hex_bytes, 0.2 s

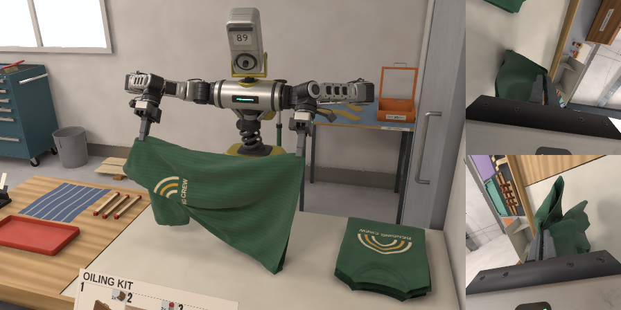R -340 521 1360, -19 81 -56, 26 59 76, 4. L 188 522 1176, -20 80 -56, -26 -60 -76, 5. Base. Camera 1729, -2 40 92, 100 4 0

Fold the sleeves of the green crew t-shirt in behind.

7F363576C91880280DFFF8289BA761706805808EFE800800800
